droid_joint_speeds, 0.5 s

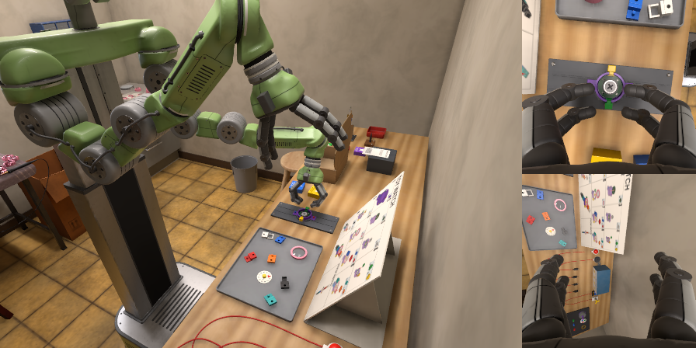R joints -9 56 61 18 127 142 129, 694 -93 486, 41 11 -90, 90 8 42, 126, tips 18 -74 147, 18 74 147, -18 74 147, -18 -74 147. L joints 19 16 55 19 61 -118 25, 581 273 51, 2 -38 -92, -100 -7 1, 36, tips 18 26 131, 18 -26 131, -18 -26 130, -18 26 131. Torso joints 721. Base. Camera 866 -565 748, -41 74 -53, 89 46 -5

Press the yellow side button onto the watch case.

[0.00, 0.00, 0.00, 0.00, 0.00, 0.00, 0.00, 0.00, 0.000, 0.000, 0.000, 0.000, 0.000, 0.000, 0.000, 0.000, 0.000, 0.000, 0.000, 0.000, -0.01, -0.62, 0.45, 0.27, -0.19, 0.54, 0.83, 0.71, 0.000, 0.000, 0.000, 0.000, 0.000, 0.000, 0.000, 0.000, 0.000, 0.000, 0.000, 0.000, 0.000, 0.000, 0.000, 0.000]
